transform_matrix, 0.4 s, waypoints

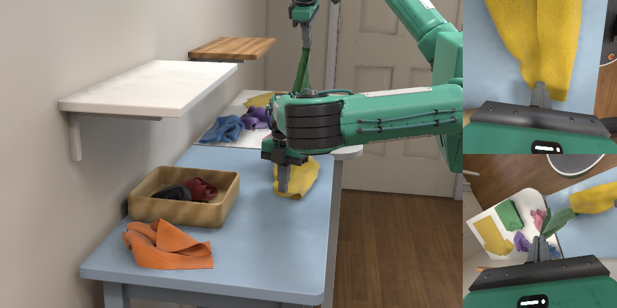R 489 -196 1150, -7 -35 -93, 16 92 -36, 2. L 512 86 815, 0 0 -100, -94 34 0, 0. Base. Camera 376 1408 1328, 19 -93 -31, -98 -21 1
right matrix: -0.984 0.165 -0.069 0.489 0.179 0.918 -0.353 -0.196 0.005 -0.360 -0.933 1.150; gripper: 0.002
left matrix: -0.341 -0.940 0.001 0.512 -0.940 0.341 0.003 0.086 -0.003 0.000 -1.000 0.815; gripper: 0.000
base: 0.000 0.000 0.000

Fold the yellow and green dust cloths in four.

right matrix: -0.996 0.082 -0.036 0.490 0.089 0.908 -0.408 -0.202 -0.001 -0.410 -0.912 1.143; gripper: 0.005
left matrix: -0.341 -0.940 0.001 0.512 -0.940 0.341 0.003 0.087 -0.003 0.000 -1.000 0.808
